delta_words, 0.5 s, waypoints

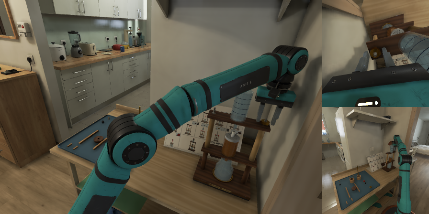R 410 315 561, 0 100 0, -90 0 43, 38. Base. Camera 676, 2 44 90, 100 -4 0

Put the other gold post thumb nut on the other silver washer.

R right 6 up 31 away 18 tipaway 1 ccw 1 tipright 2 B500500500
